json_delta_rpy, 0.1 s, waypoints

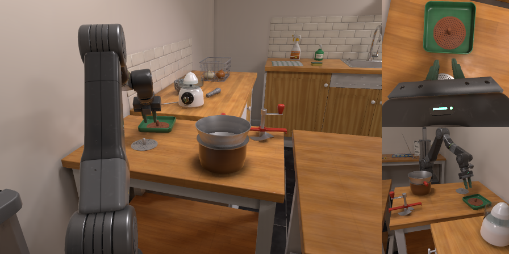R 720 255 981, 42 17 -89, 37 -93 0, 30. Base. Camera -251 -302 1398, 86 33 -38, 34 -94 -2

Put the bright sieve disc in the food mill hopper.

{"arm": {"position": {"x": -88.0, "y": -21.5, "z": 0.0}, "rotation": {"roll": 0.2, "pitch": 0.1, "yaw": -2.5}}, "base": {"forward": 0.7, "left": 0.7, "turn_left": 0.0}}
